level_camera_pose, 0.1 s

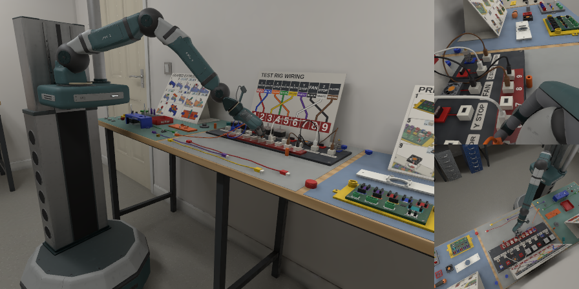R 187 246 1047, 50 69 53, 53 24 -82, 0, tips 7 37 124, 18 53 125, 6 45 63. Base. Camera 297, 1 27 96, 100 -3 0
R547561512550569553553524418000t500500500i500500500m500500500 B500500500

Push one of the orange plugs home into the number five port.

R546564512549569553553524419000t512538481i506468481
